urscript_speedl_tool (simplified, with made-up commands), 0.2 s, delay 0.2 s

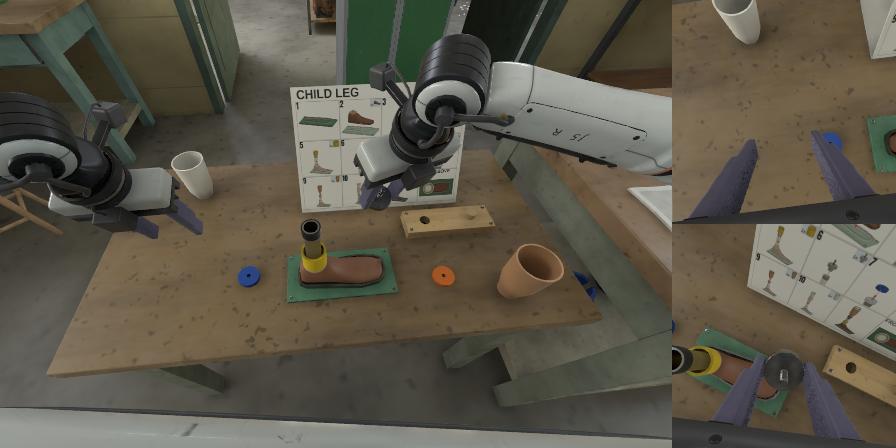R 78 369 345, -11 94 33, 92 -3 40, 46. L -287 398 294, -4 95 31, 99 0 12, 66. Base. Head 2 53. Camera 577, 0 79 61, 100 0 0

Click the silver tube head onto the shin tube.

right: speedl(in_tool([-0.003, -0.226, -0.064, 0.13, -0.71, -0.34]), a=5)
right: rq_move(182)
left: speedl(in_tool([0.000, 0.000, 0.000, 0.00, 0.00, 0.00]), a=5)
left: rq_move(123)
set_base([0.000, 0.000, 0.00])
set_head([0.00, 0.00])
